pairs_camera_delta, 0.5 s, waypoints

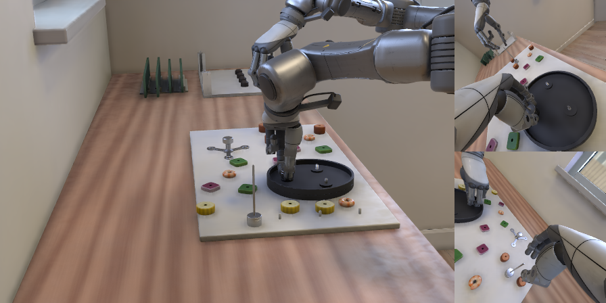R 111 -161 1486, 4 94 33, -89 18 -42, 32, tips 15 27 134, 26 75 135, 7 75 135, -11 44 72. L 117 37 1214, 2 95 31, 1 31 -95, 16, tips 16 -34 134, 25 -66 135, 7 -67 135, -11 -46 60. Base. Camera 473, -3 -95 -32

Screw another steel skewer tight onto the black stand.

R: position x=-1 y=+0 z=+0 rotation rx=+0.0 ry=+0.0 rz=-0.1 grip=-1 thumb thumb_x=+0 thumb_y=+0 thumb_z=+0 index index_x=+0 index_y=+0 index_z=-1 middle middle_x=+0 middle_y=+0 middle_z=+0 ring ring_x=+0 ring_y=+0 ring_z=+0 | L: position x=-1 y=+0 z=+1 rotation rx=+1.9 ry=+56.4 rz=+18.5 grip=-15 thumb thumb_x=+1 thumb_y=-20 thumb_z=-7 index index_x=-2 index_y=+11 index_z=-4 middle middle_x=+0 middle_y=+12 middle_z=-5 ring ring_x=+0 ring_y=-1 ring_z=+0 | base forward=+0 left=+0 turn_left=+0.0
